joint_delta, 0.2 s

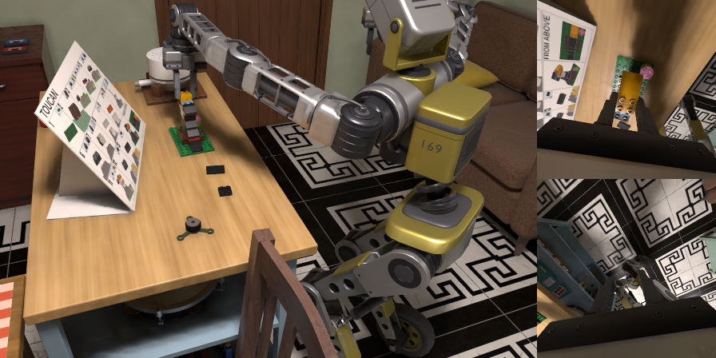R joints 124 77 -84 127 -58 115 -72, 270 -300 1026, 0 0 -100, -76 -65 0, 42. L joints 101 4 -94 24 -90 105 -10, 603 176 948, -6 16 -99, -49 -86 -11, 31. Torso joints 299. Base. Camera -323 980 1509, 50 -65 -57, -78 -62 2

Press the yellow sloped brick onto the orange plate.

L500528507548506494523488 B500500500
